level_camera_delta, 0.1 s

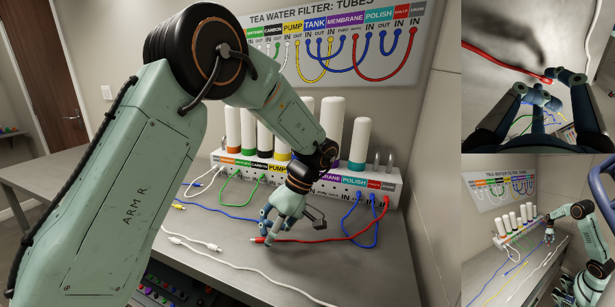R 79 414 471, -41 91 -5, -91 -41 -9, 31, tips 0 29 102, 18 11 146, -18 10 147. Base. Camera 430, -2 35 94, 100 6 0

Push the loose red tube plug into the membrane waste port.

R500506500500500500501t500500501i500500501m500500500 B500500500
